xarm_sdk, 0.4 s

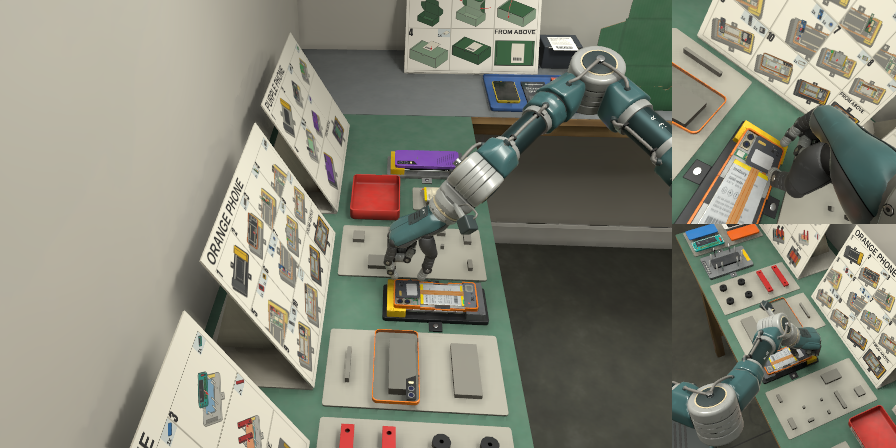R 564 -73 53, -1 4 -100, 97 25 0, 19, tips 15 23 124, 15 71 125, 7 43 74, -10 41 66, -21 39 60. Base. Camera 379 825 833, 27 -76 -59, -94 -33 -2
arm.set_servo_cartesian([563.9, -73.3, 53.5, -179.8, -2.4, 104.3])
arm.set_gripper_position(170)
arm.move_thumb(15.1, 22.8, 123.9)
arm.move_index(15.2, 71.0, 125.3)
arm.move_middle(6.7, 43.1, 73.8)
arm.move_ring(-9.8, 40.6, 65.6)
arm.move_little(-21.2, 38.8, 59.9)
base.move(0.0, 0.0, 0.0)

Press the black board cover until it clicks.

arm.set_servo_cartesian([562.0, -66.7, 48.5, -179.7, -1.2, 105.5])
arm.set_gripper_position(109)
arm.move_thumb(15.1, 26.8, 123.9)
arm.move_index(15.2, 64.6, 125.3)
arm.move_middle(6.6, 43.2, 74.0)
arm.move_ring(-9.8, 39.8, 65.7)
arm.move_little(-20.7, 39.6, 59.2)
